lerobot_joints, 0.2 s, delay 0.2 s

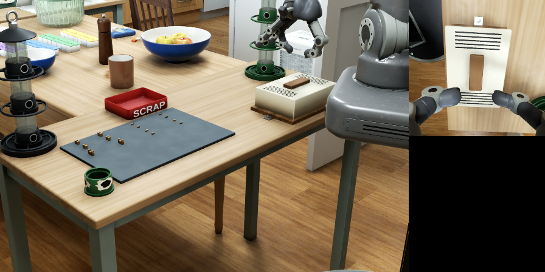R joints 58 10 10 126 -16 50 -36, 328 -307 924, 0 0 -100, 92 -40 0, 43, tips 0 -34 158, 30 124 157, 0 32 160, -30 125 157. Torso joints 700. Base. Camera -20 1280 1403, 34 -84 -42, -93 -37 1
{"j1.pos": 58.0, "j2.pos": 10.4, "j3.pos": 9.8, "j4.pos": 126.3, "j5.pos": -15.8, "j6.pos": 50.5, "j7.pos": -36.3, "grip.pos": 28, "thumb_x.pos": 0.0, "thumb_y.pos": -34.1, "thumb_z.pos": 157.9, "index_x.pos": 30.3, "index_y.pos": 124.5, "index_z.pos": 157.2, "middle_x.pos": 0.0, "middle_y.pos": 31.9, "middle_z.pos": 160.0, "ring_x.pos": -30.3, "ring_y.pos": 124.5, "ring_z.pos": 157.0, "t1.pos": 699.6, "forward.pos": 0.0, "left.pos": 0.0, "turn_left.pos": 0.0}

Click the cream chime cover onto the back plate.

{"done": true}
